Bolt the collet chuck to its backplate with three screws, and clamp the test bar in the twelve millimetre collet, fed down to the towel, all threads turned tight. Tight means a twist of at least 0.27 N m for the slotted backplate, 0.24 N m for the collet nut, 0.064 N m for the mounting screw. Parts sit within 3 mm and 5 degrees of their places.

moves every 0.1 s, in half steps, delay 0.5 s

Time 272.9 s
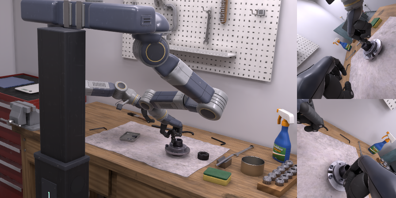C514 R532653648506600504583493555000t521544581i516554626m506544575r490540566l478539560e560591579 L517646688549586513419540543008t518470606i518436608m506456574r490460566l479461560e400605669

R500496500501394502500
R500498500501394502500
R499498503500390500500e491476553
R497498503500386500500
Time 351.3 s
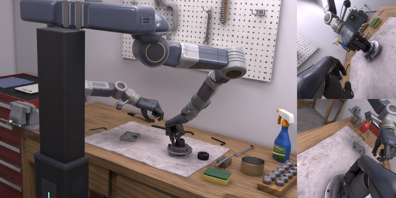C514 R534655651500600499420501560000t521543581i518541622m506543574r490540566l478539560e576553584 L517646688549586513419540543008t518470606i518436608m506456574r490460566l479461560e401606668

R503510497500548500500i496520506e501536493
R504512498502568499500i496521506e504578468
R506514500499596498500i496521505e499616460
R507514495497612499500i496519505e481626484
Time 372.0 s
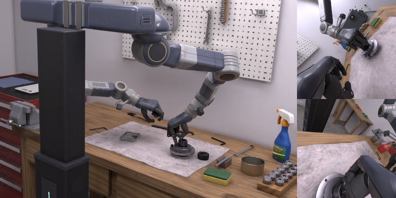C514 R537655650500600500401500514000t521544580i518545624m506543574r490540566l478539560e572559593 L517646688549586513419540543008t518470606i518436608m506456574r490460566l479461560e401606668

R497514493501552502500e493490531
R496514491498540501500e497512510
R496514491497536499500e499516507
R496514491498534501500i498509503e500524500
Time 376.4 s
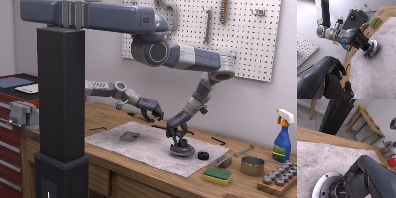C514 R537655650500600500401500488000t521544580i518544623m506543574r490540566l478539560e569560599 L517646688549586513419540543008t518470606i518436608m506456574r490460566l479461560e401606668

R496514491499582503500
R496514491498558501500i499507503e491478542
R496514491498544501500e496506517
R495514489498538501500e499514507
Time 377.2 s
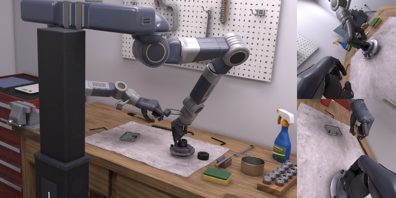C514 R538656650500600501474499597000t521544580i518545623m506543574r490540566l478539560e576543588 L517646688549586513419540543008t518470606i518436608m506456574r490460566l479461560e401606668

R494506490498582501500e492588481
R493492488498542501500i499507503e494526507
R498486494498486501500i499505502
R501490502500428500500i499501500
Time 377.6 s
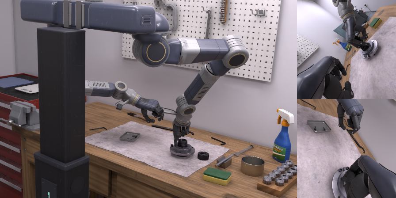C514 R538656649500600501504499600000t521544580i518546623m506543574r490540566l478539560e575545588 L517646688549586513419540543008t518470606i518436608m506456574r490460566l479461560e401606668

R502496499500394500500i500496499e507422497
R503498497500384500500i501495499
R501498497500384500500
R502498499500384500500
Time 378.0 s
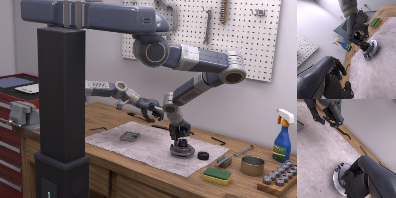C514 R537654648500600500545500589000t521544580i517553626m506543574r490540566l478539560e575559584 L517646688549586513419540543008t518470606i518436608m506456574r490460566l479461560e401606668

R501498502500384500500e492512533
R500498504501382502500e491548525
R499500503498384501500e486568534
R500500500497384499500
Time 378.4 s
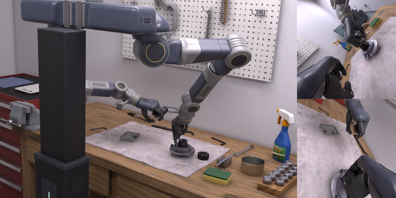C514 R537654649500600500469500595000t521544580i517549625m506543574r490540566l478539560e576544584 L517646688549586513419540543008t518470606i518436608m506456574r490460566l479461560e400606668

R499498503499384498500e458544584
R494498507500384500500
R491500504497384499500
R488500503499384498500e436516587
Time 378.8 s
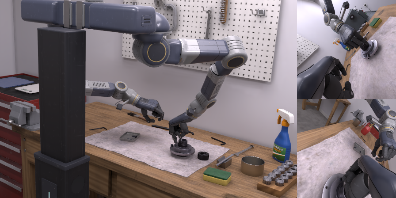C514 R538654650500600501407500536000t521544580i517548625m506543574r490540566l478539560e575546589 L517646688549586513419540543008t518470606i518436608m506456574r490460566l479461560e400606668

R490498502500410500500e453520556
R494498500500458500500e477516524
R497500499500490500500
hold
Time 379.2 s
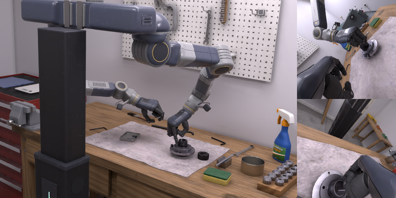C514 R538654651500600501419500441000t521544580i517548625m506543574r490540566l478539560e564556610 L517646688549586513419540543008t518470606i518436608m506456574r490460566l479461560e400606668

hold
R499506498499500498500
R499512498
R497512499
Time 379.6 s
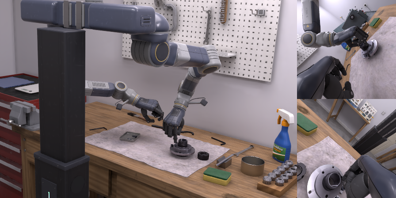C514 R536653651500600500449500414000t521544580i517548625m506543574r490540566l478539560e558558616 L517646688549586513419540543008t518470606i518436608m506456574r490460566l479461560e400606668

R498510496i500499500
R500514496
R501516493500508500500
R506516493502548499500
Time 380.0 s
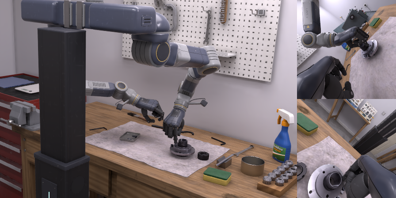C514 R536655651500600500449500414000t521544580i517548625m506543574r490540566l478539560e557558617 L517646688549586513419540543008t518470606i518436608m506456574r490460566l479461560e400606668

R510516492502592499500
R511516491500614500500i499503501
R510516492500618500500i499506502
R509516490500616500500i499507502
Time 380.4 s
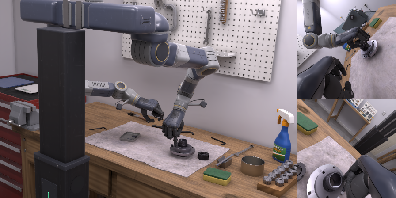C514 R536655651500600499449500414000t521544580i518545623m506543574r490540566l478539560e557559617 L517645688549586513419540543008t518470606i518436608m506456574r490460566l479461560e400606668

R506516489500616500500
R504516488500618500500i498508503e531484407
R502514488500616500500i498509503
R502514488500608500500
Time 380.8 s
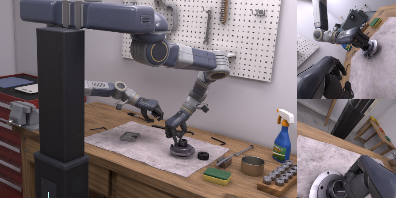C514 R536656651500600499406500466000t521543580i518543623m506543574r490540566l478539560e566561605 L517646689549586513419540543008t518470606i518436608m506456574r490460566l479461560e400606668

R498516490500600500500i499507502
R496516491499580503500i499508502
R496514491499552503500i499507502e492476540
R496514491498534501500e496502517
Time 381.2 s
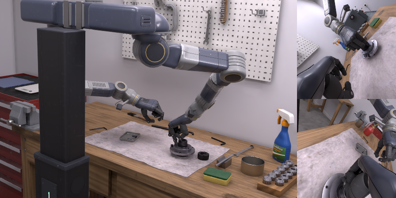C514 R537656650500600500414500551000t521543580i518545624m506543574r490540566l478539560e575558583 L517646688549586513419540543008t518470606i518436608m506456574r490460566l479461560e400606668

R498514490498528501500i498508503e498516505
R497514488498528501500i498509503e498520505
R495514489498528501500i498508503e498520505
R497514493498528501500i498509502e498520505
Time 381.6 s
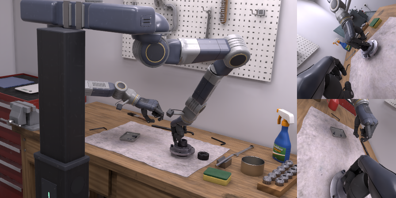C514 R537656650499600501467499594000t521544580i518545623m506543574r490540566l478539560e576543587 L517646688549586513419540543008t518470606i518436608m506456574r490460566l479461560e401606668

R496516495498528501500e499524503
R494516496498542501500e501550487
R493514494498576501500i498509503e499588472
R493514492499604503500i497515505e487610488
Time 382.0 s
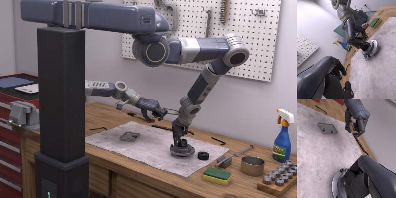C514 R537656649500600501485499599000t521544580i517546624m506543574r490540566l478539560e575544588 L517646688549586513419540543008t518470606i518436608m506456574r490460566l479461560e401606668

R493514492499614503500i498510504e468618513
R491510495498598501500i498513503e464600523
R494496496496554502500i498510503e478548515
R498488496498500501500i498511502
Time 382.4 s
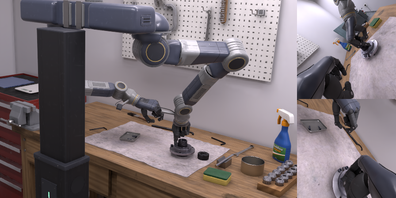C514 R537656650500600501516499599000t521544580i518545623m506543574r490540566l478539560e576548587 L517646688549586513419540543008t518470606i518436608m506456574r490460566l479461560e401605668

R504490498500440500500i499503501e525438481
R504496494500400500500i501495499e533428448
R501496493500388500500i501494498
R502496495502388499500i501495499
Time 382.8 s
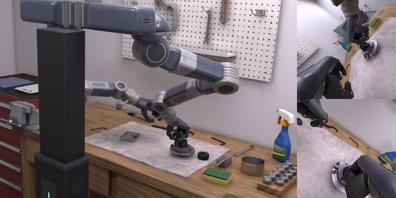C514 R536655648500600501578500563000t521544580i517550625m506543574r490540566l478539560e571569587 L517646688549586513419540543008t518470606i518436608m506456574r490460566l479461560e400606668

R502498499503390501500
R502498504501390502500i500498500
R502498504498386501500i500499500
R502498504500384500500e484480556
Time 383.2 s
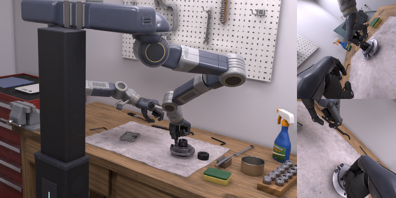C514 R537654649500600499538501592000t521544580i516552626m506543574r490540566l478539560e575561582 L517646688549586513419540543008t518470606i518436608m506456574r490460566l479461560e400606668

R497496503501384502500e490524539
R498498501498384501500e490560528 Le501498502
R500500500497384499500e482578535
R501500502497384499500
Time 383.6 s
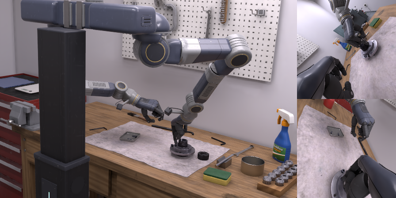C514 R538654649500600500456500590000t521544580i517548625m506543574r490540566l478539560e577544583 L517646688549586513419540543008t518470606i518436608m506456574r490460566l479461560e400606668

R497500503500384500500e451536587
R492500507500384500500e442532591
R489500505497384499500e435518585
R488498503497396499500
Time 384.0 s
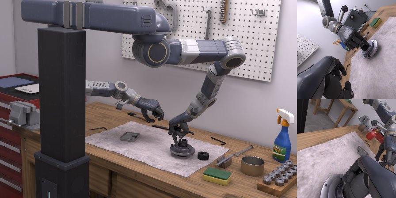C514 R538654650500600500403500523000t521544580i517548625m506543574r490540566l478539560e574547592 L517646688549586513419540543008t518470606i518436608m506456574r490460566l479461560e400606668

R492498501500438500500
R496498500500480500500
hold
hold
